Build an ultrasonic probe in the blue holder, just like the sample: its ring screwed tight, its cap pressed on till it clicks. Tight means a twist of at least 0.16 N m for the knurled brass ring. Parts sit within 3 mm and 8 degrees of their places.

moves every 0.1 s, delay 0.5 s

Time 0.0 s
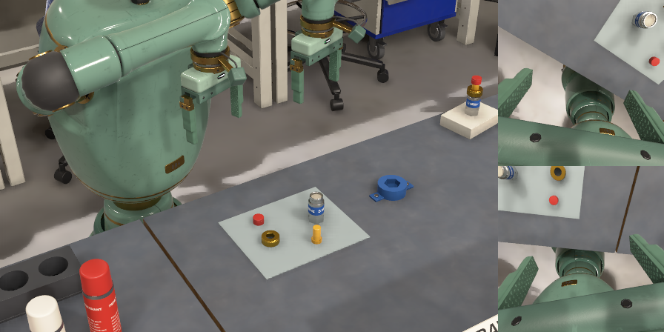C534 R476689562500600500434500425110e417641520 L527696605499600500434499425110e547648674

hold
B499500496
B495501484
R499499500 L499499500 B490501468
B485502453
B482503441
B480503433
R500500501 L500500501 B478504428
B478504428
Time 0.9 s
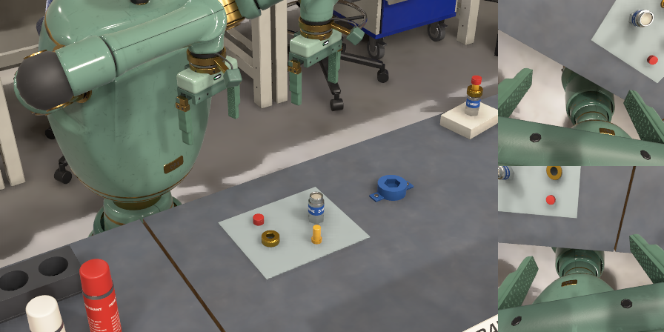C534 R471689561500600500431500428110e410641522 L524696601499600500431499428110e547648670

B479503430
B482503439
B485502451
B489501465
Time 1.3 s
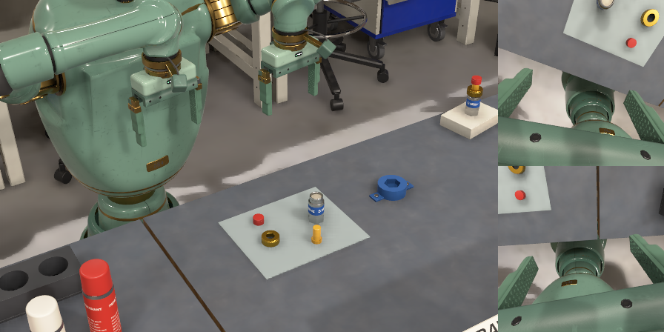C534 R449689559500600500418500442110e382641532 L508696589499600500418499442110e544648652

B494501481
hold
hold
hold
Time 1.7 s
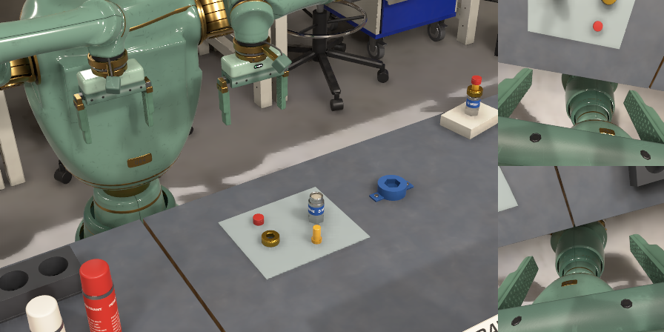C534 R430689561501600500410500456110e362641544 L493696581499600500410500456110e540648638

hold
hold
hold
L501501500500500500460
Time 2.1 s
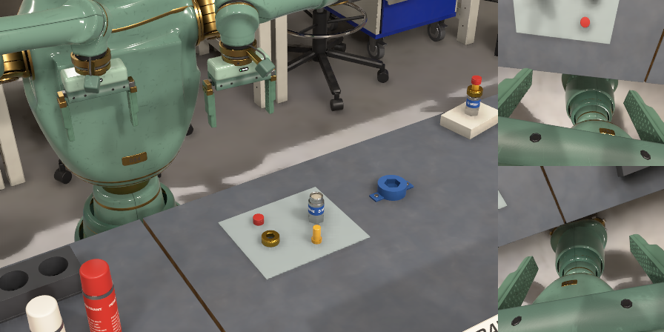C534 R424689562500600500408500461110e353641550 L488696579499600500408499461110e537648632

L506505498500497500460
L514512496500494500460
L525522491500493500480
L534529488500493500500
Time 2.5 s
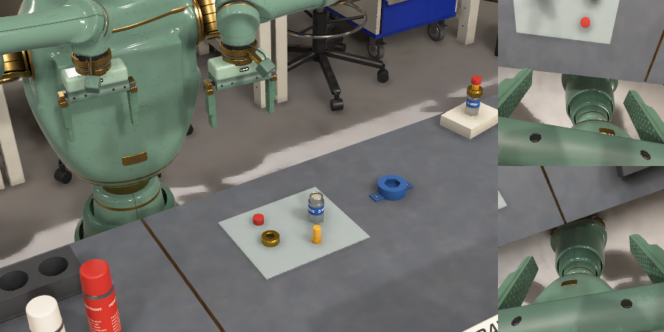C534 R424689562500600500408500461110e353641550 L488696579499600500408499461110e537648632

L538534486500493500500
L540536486499493499500
L540536486499493499500
L538536487499493500500
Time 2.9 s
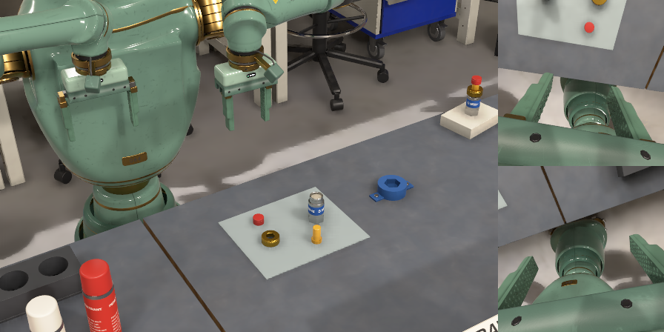C534 R424689562500600500408500461110e353641550 L494701577499600500411499455054e539652634

L534535488500493499500
L528530490500493499500
L520522492499493499500
L513514496499494499500
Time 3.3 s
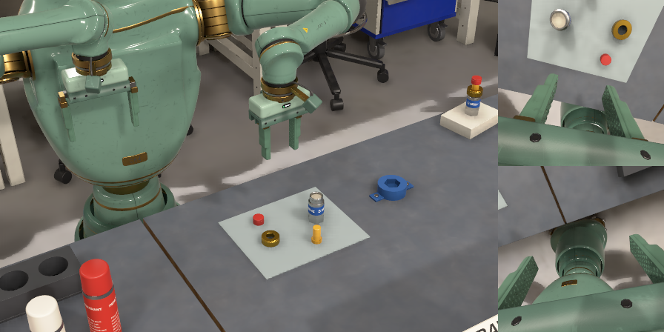C534 R424689562500600500408500461110e353641550 L509714572499600500415500447054e543660635

L506506498499496500500
hold
L500499500
hold
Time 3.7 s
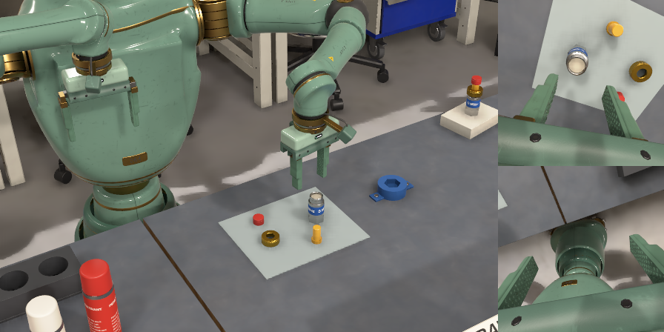C534 R424689562500600500408500461110e353641550 L522728568500600501421500438054e545669636

hold
hold
hold
L499499501
hold
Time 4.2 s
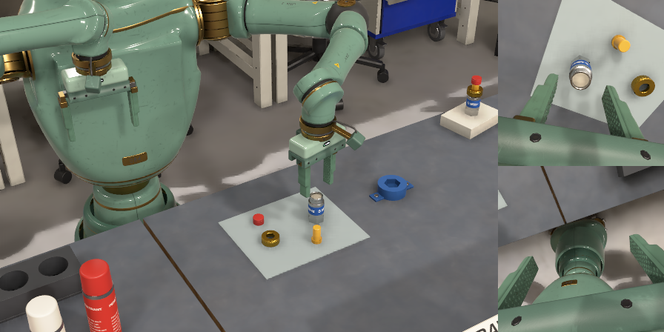C534 R424689562500600500408500461110e353641550 L525731567500600500424500435054e545671636

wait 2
L500507500
L500514500
L500520501500500499500
L499521501
L499519501
L500514500
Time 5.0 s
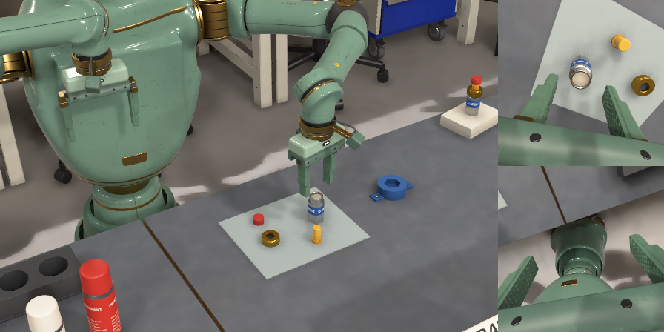C534 R424689562500600500408500461110e353641550 L525731567500600500424500435054e545671636

L500508500
hold
hold
L500499501500500500460
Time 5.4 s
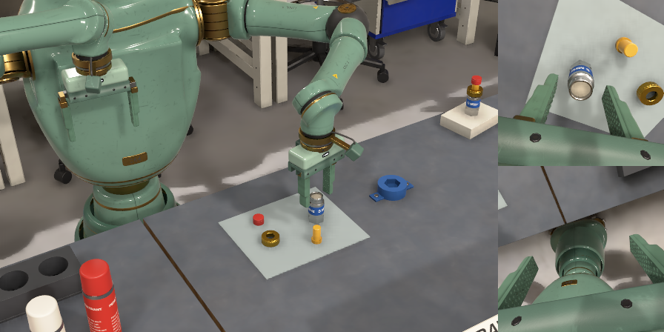C534 R424689562500600500408500461110e353641550 L524739567501600500424501435054e545675636

L500499501500500500460
L500499501500500500464
hold
hold
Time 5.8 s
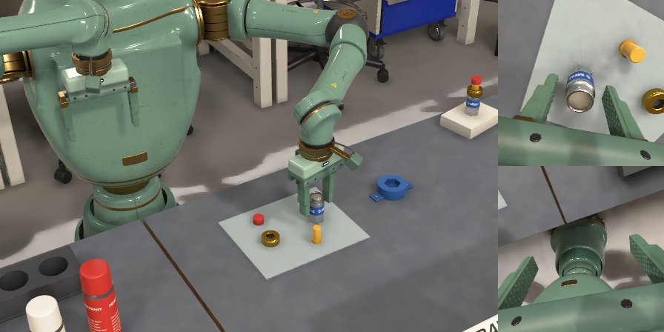C534 R424689562500600500408500461110e353641550 L524742567501600500424500435054e545677635

hold
L500491501
L501481501
L506469504
L514464508500499500500
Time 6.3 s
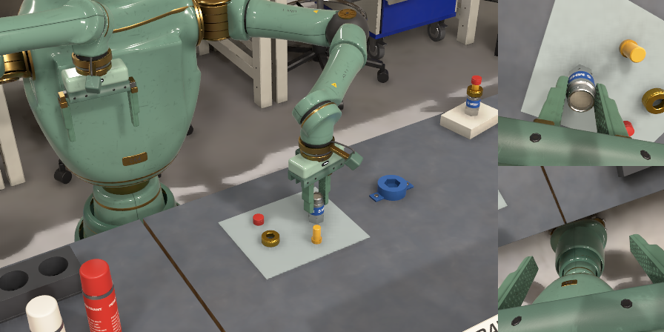C534 R424689562500600500408500461110e353641550 L525742567501600500424500435031e545677636

L528473515500494500500
L540487522500489500500
L546497525500486501500
L548500526500485500500
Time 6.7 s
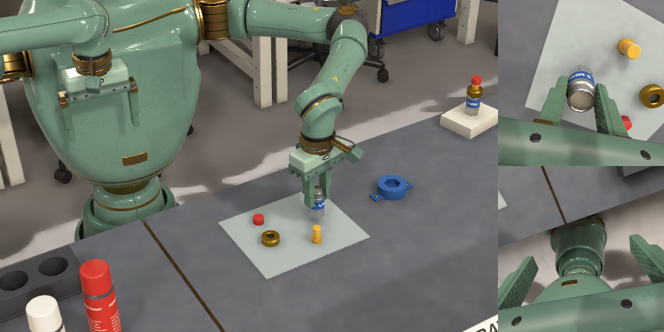C534 R424689562500600500408500461110e353641550 L525737567500600500424500435031e545675636

L548503526500485500500
L546506525500486499500
L541509522500486500500
L535509519501486500500
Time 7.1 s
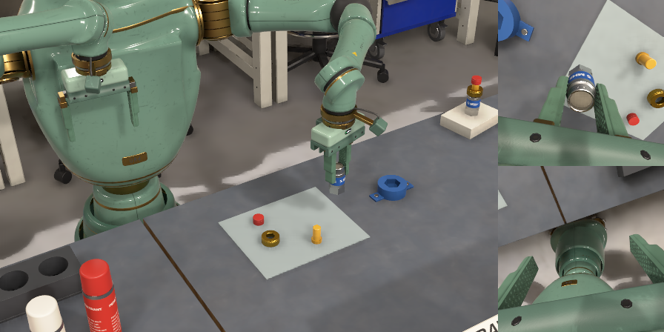C534 R424689562500600500408500461110e353641550 L540728576500600500433500425031e549671648

L525506513500485499500
L515503509500486499500
L507501505500491500500
L502500502500497500500
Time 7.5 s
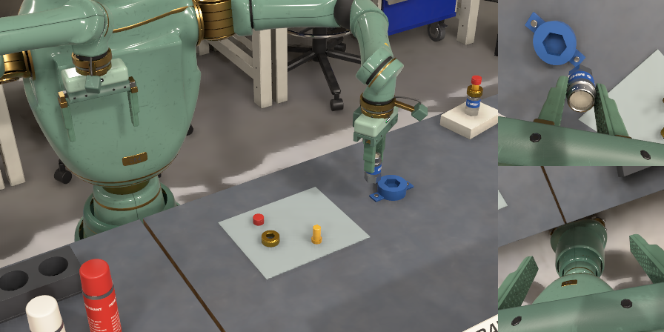C534 R424689562500600500408500461110e353641550 L559731586500600500451499413031e551674659

hold
hold
L499501498500501500500
L499504497500502500500
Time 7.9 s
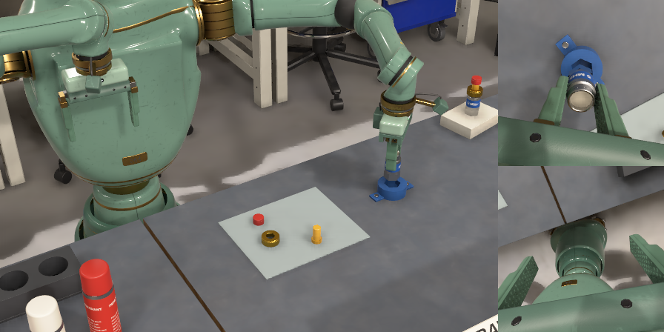C534 R424689562500600500408500461110e353641550 L567733591500600500467500405031e551674661

L499506498
L499506499
L499506500
L500507501
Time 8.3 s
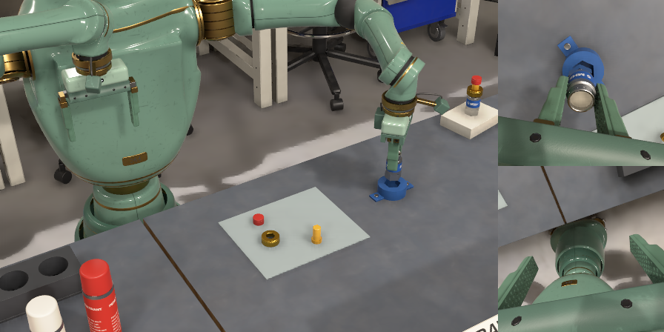C534 R424689562500600500408500461110e353641550 L567734591500600500467500405031e551675661

L500508501
L500508500
L499505500
hold
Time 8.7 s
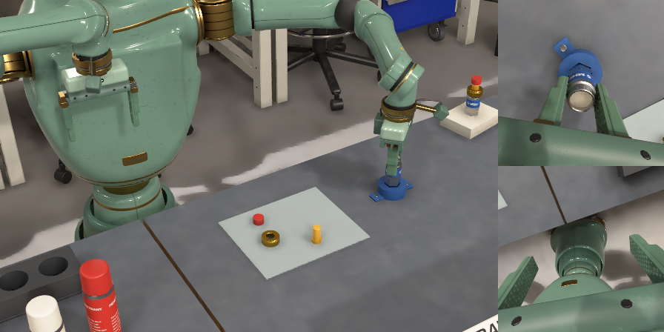C534 R424689562500600500408500461110e353641550 L567737590500600500466500406031e551676660

hold
hold
L500501500500500500520
hold
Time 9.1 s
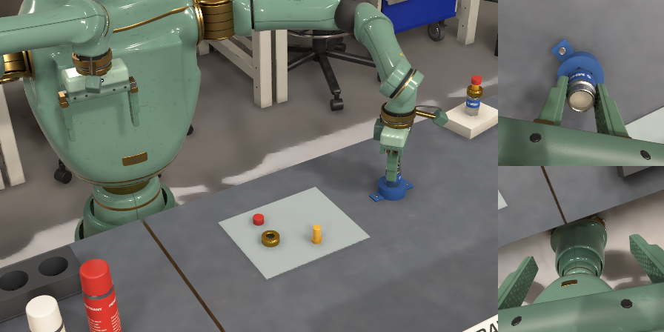C534 R424689562500600500408500461110e353641550 L567740590500600500466500406031e551677660

hold
L499499501
hold
hold
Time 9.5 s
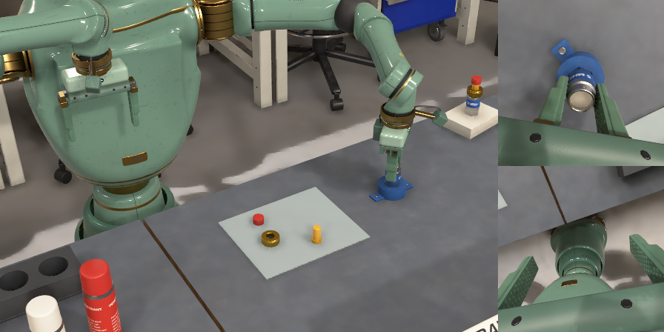C534 R424689562500600500408500461110e353641550 L567740590501600500466500406049e551677660

hold
L500491500500500500487
L499481500
L494471496
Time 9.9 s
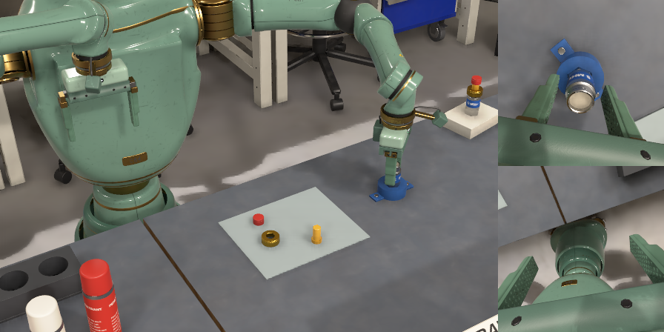C534 R424689562500600500408500461110e353641550 L567740590501600500466500406051e551677660

L488466490500499500500
L476475479500497500500
L466490470500495500500
L460501465501494500500e493493467
L460506464500494500500e491495464
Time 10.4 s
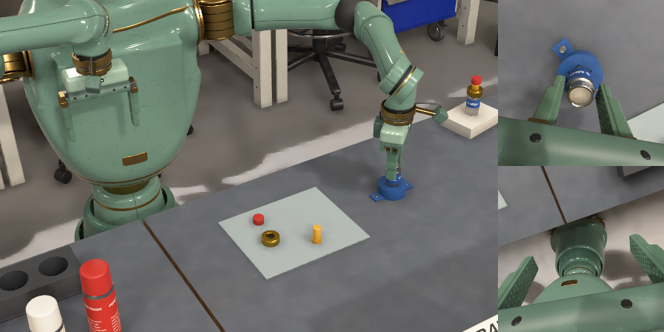C534 R424689562500600500408500461110e353641550 L567737590501600500466500406038e551676660

L460510464500494500500e488497462
L460512466500495500500
L460514466499495500500
L461515466499494500500
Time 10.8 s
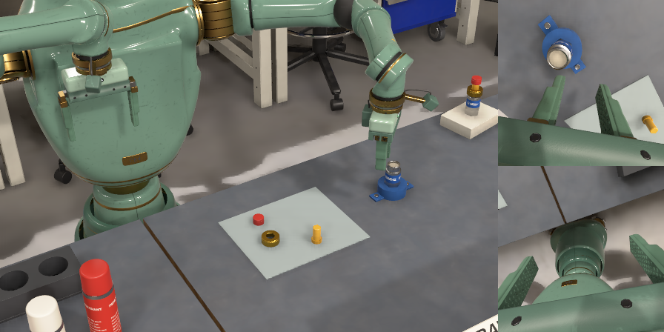C534 R424689562500600500408500461110e353641550 L556727579500600500471500404038e549671650

L465514469499494501500
L470511474499494500500
L479508482499495500500
L487505488499495500500
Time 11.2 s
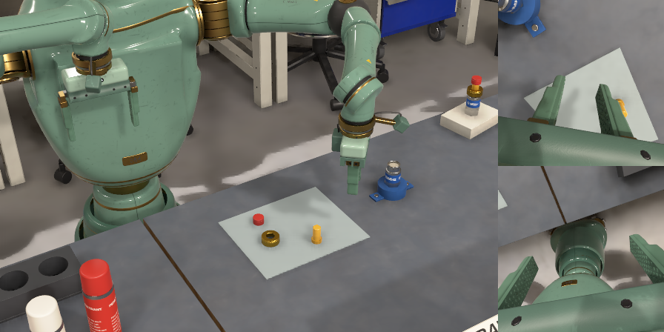C534 R424688562500600500408500461110e353641550 L539732564501600501479501402038e544671634

L494502495
hold
L499500501500500500500
hold
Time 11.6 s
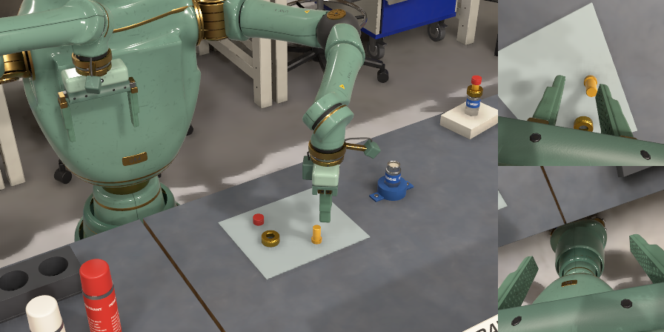C534 R424689562500600500408500461110e353641550 L527737553500600501487501401038e538672623

L500500500
L501504501
L501509502
L500514502
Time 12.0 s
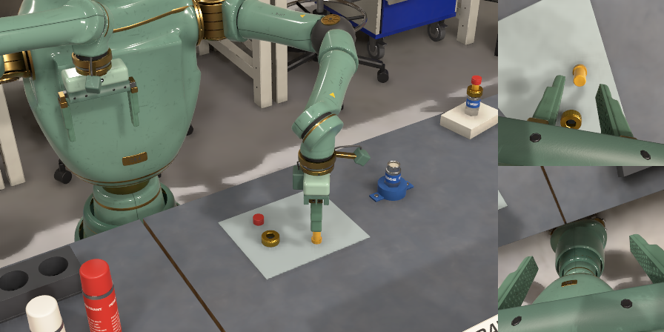C534 R424689562500600500408500461110e353641550 L524738549500600500491500400038e536673620

L500516501
L500514500
L500511500
hold
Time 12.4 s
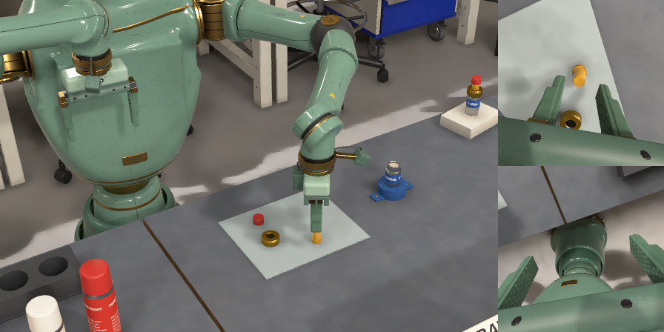C534 R424689562500600500408500461110e353641550 L524740549500600500491500400038e536674620

hold
hold
L500500501500500500462
hold
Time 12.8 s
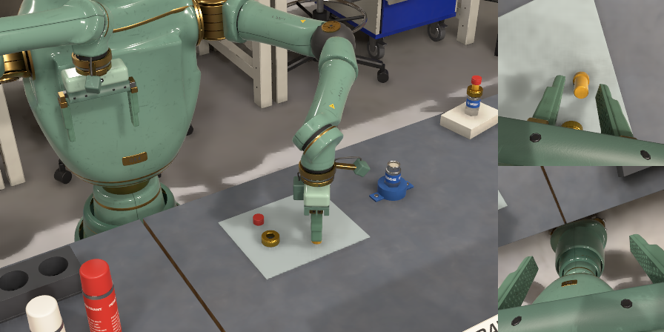C534 R424689562500600500408500461110e353641550 L524746550500600500491500400038e536677619

hold
hold
hold
hold
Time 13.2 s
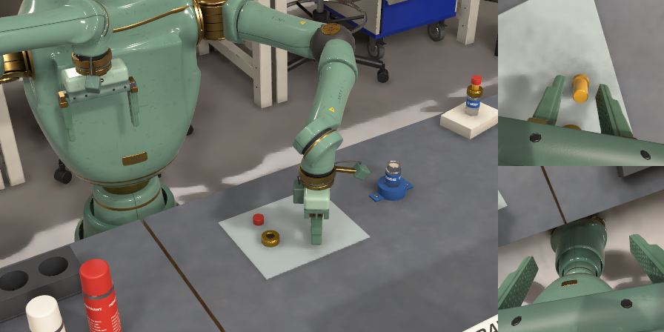C534 R424689562500600500408500461110e353641550 L524747550500600500491500400036e536677620

L500491501
L502483503
L509474509500499500500
L518470517500498500500
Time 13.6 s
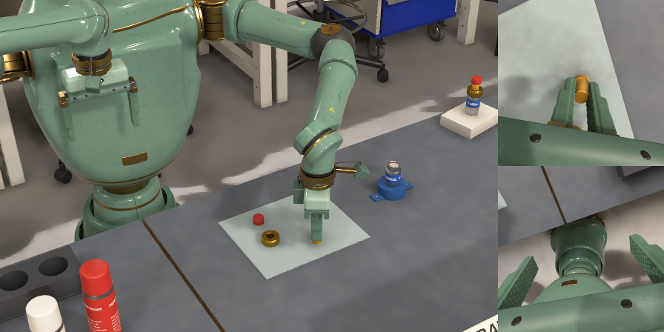C534 R424689562500600500408500461110e353641550 L524747550500600500491500400015e536677620

L528473525500497501500
L534479531500495501500
L536481533501494500500
L536481533501494500500
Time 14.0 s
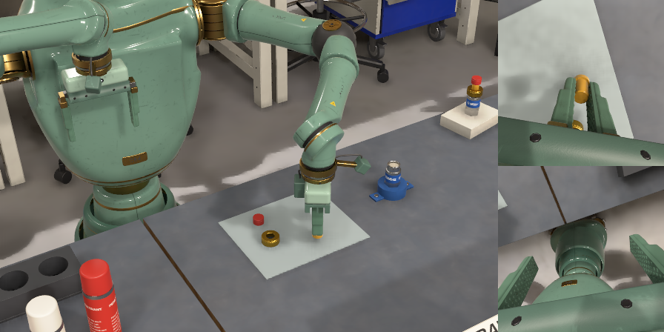C534 R424689562500600500408500461110e353641550 L525741551501600500492500400015e537674622

L537482534501495500500
L538485534501495500500
L538489534500494500500
L538494534500494500500
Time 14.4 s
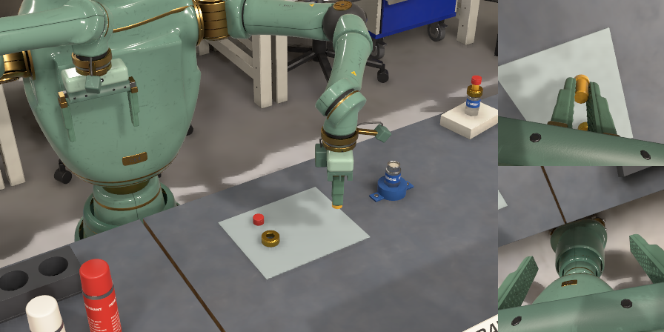C534 R424689562500600500408500461110e353641550 L538731563500600499498499400015e544670635

L533498531500494500500
L528501526501494500500
L520501518501494499500
L512501511501495499500
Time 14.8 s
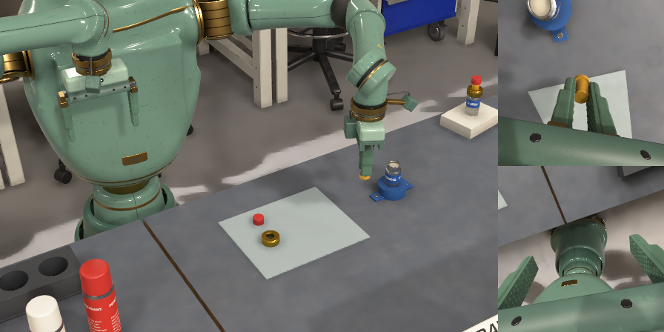C534 R424689562500600500408500461110e353641550 L554725577500600500506500400015e549668650

L506500506500497500500
hold
hold
hold
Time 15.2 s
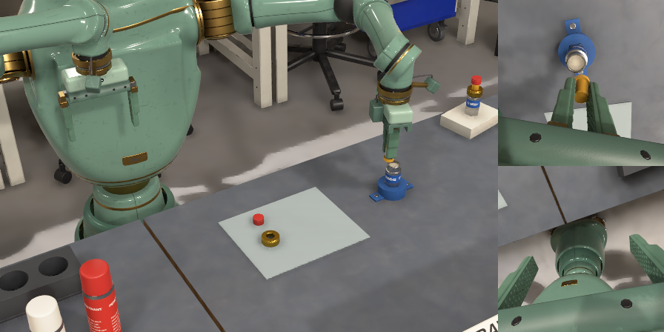C534 R424689562500600500408500461110e353641550 L565725589500600500515500401015e550670659

L499503500
L500506500
L500508500
L500508500
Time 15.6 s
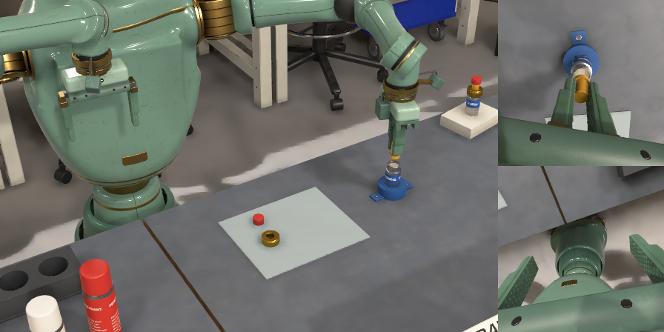C534 R424689562500600500408500461110e353641550 L567725590500600500517500402015e551670661

L499509500
L499509501
L500505501
hold
L500501500
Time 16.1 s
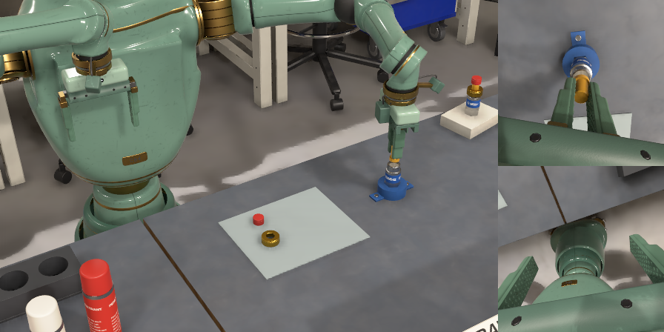C534 R424689562500600500408500461110e353641550 L567727590500600500517500402015e551671660

hold
L500501500500500500520
hold
hold
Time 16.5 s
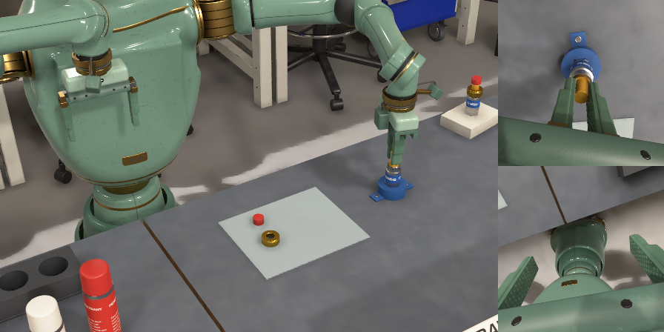C534 R424689562500600500408500461110e353641550 L567730590500600500517500402015e551672660

hold
hold
hold
L499489501500500500523
L497479500
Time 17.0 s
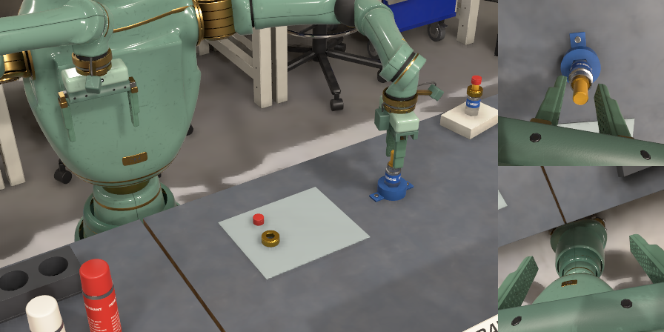C534 R424689562500600500408500461110e353641550 L567731590500600500517500402035e551672660

L487472493
L474474486e497483489
L462484478500501499500e496486482
L454496473
L451508472500501500500
L450514472500502501500
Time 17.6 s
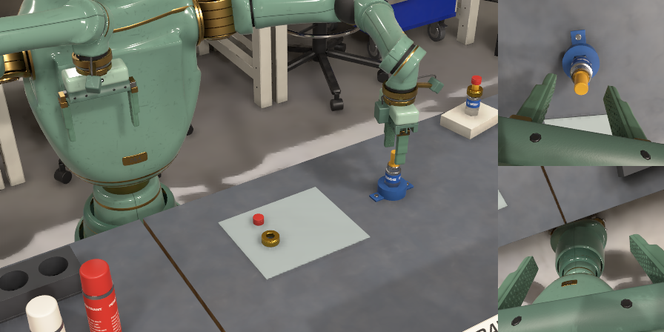C534 R424689562500600500408500461110e353641550 L565724589500600500518500402058e550670660

L450517473
L451518473500501500500
L451519473500501500500
L452519473499502500500
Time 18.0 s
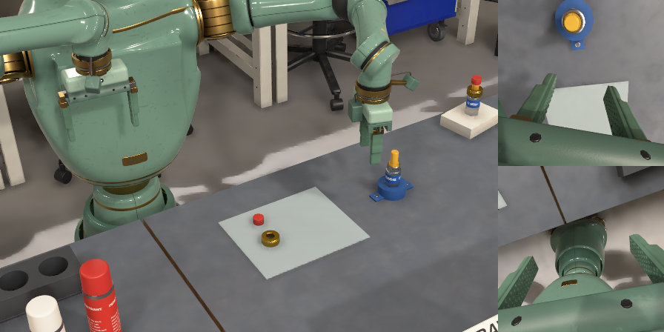C534 R424689562500600500408500461110e353641550 L550720579501600500517500401058e549666653

L453521473
L454522474499501500500
L458523476500501500500
L464523480500502500500
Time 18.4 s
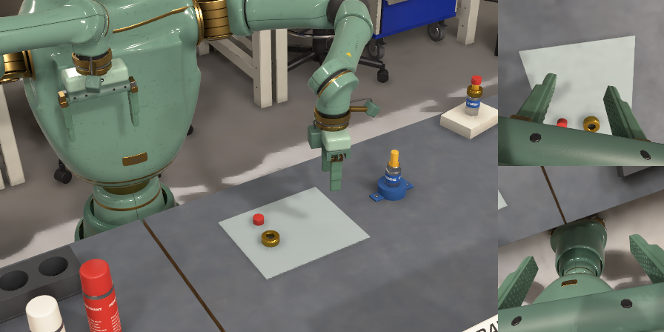C534 R424689562500600500408500461110e353641550 L527729566500600501514501401058e544666635

L474518485499502501500
L485511491
L493505496
hold
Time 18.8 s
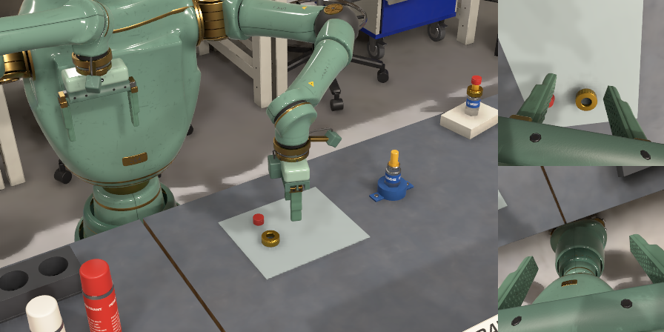C534 R424689562500600500408500461110e353641550 L508738554501600501512501401058e535669620

hold
hold
hold
L501506502
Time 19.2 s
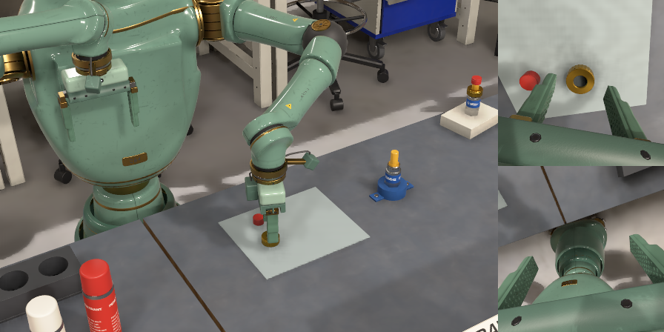C534 R424689562500600500408500461110e353641550 L500744550500600500511500401058e531673613

L502512502
L501515502
L500512501
L500507501
hold
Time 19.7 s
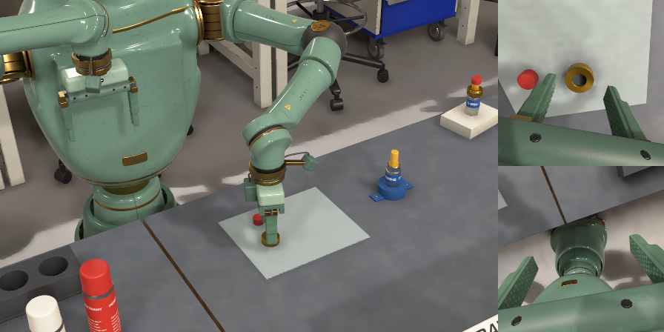C534 R424689562500600500408500461110e353641550 L501744550500600500511500401058e531673614

hold
L500499500500500500460
L499499500500500500460
L499500500500500500460
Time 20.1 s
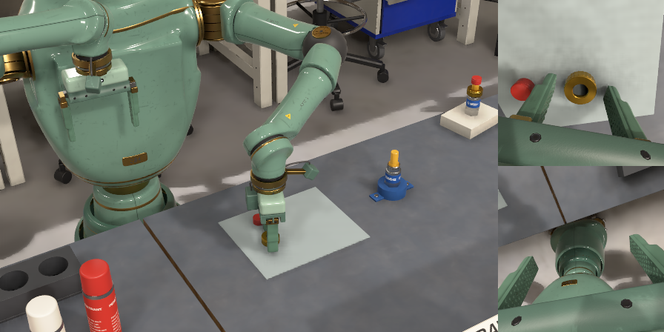C534 R424689562500600500408500461110e353641550 L501750550500600500511500401058e531676614

hold
hold
hold
L501491501
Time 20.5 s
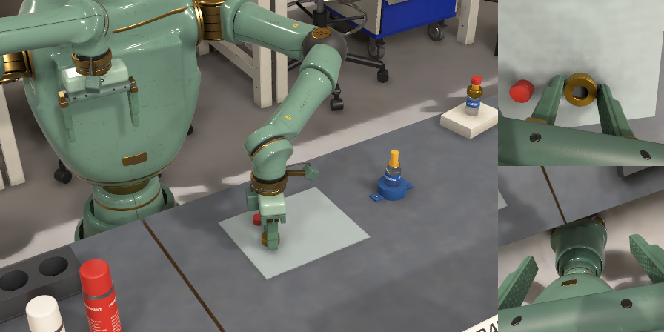C534 R424689562500600500408500461110e353641550 L501750550500600500511500401036e531676613

L504481503
L514472509500499500500
L526469516500497500500
L537471522500494500500
L543476525500492500500
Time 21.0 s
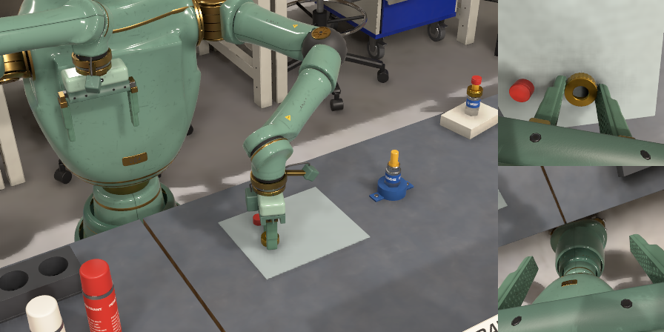C534 R424689562500600500408500461110e353641550 L501750550500600500511500401036e531676613

L546479527501491500500
L546479528501490500500
L546479527501490500500
L546478527501490500500
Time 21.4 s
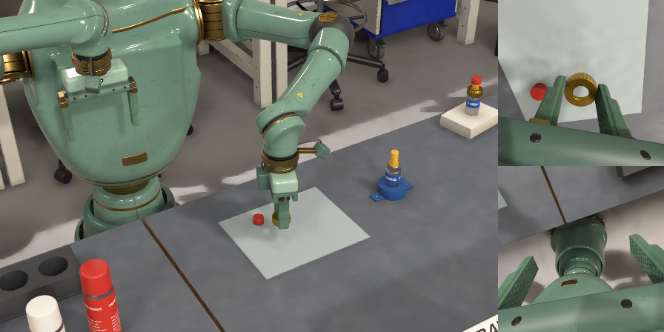C534 R424689562500600500408500461110e353641550 L511737556500600499515499401036e538669623

L547479527501491500500
L547481527500491499500
L548485528500490499500
L548490528501490500500
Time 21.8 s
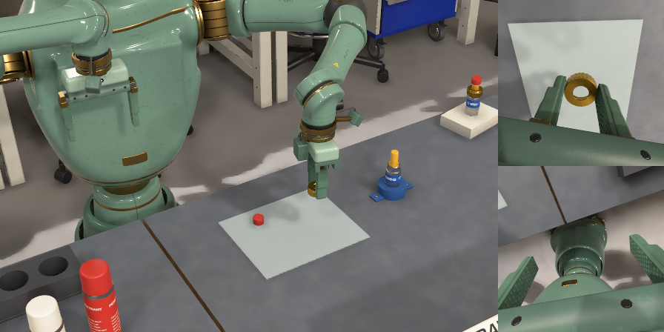C534 R424689562500600500408500461110e353641550 L530728567500600499529500404036e545666638

L544496526501490500500
L538500522500491499500
L528501516500491499500
L518501511500491500500
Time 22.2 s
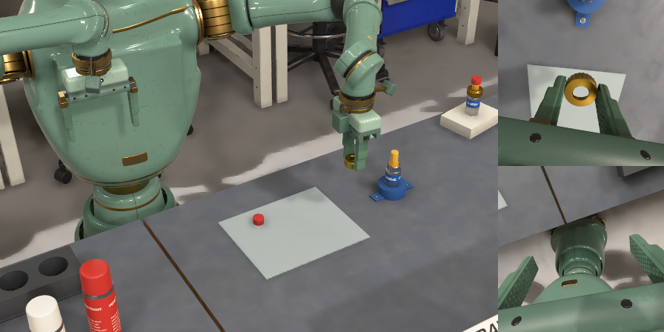C534 R424689562500600500408500461110e353641550 L549721579500600499541499409036e549665652

L508501505500494500500
L502500502
hold
hold
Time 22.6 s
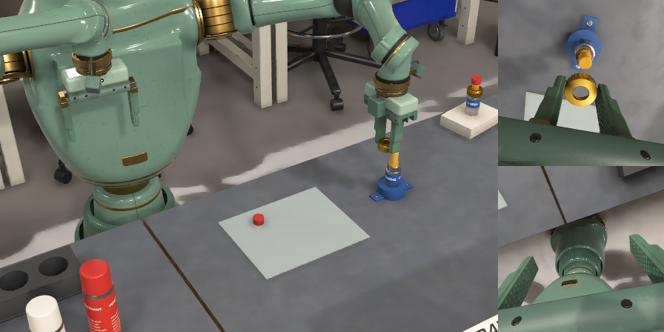C534 R424689562500600500408500461110e353641550 L565720589500600500553500415036e550667660

L500504500
L500510500
L500513501
L500513501
L500511500
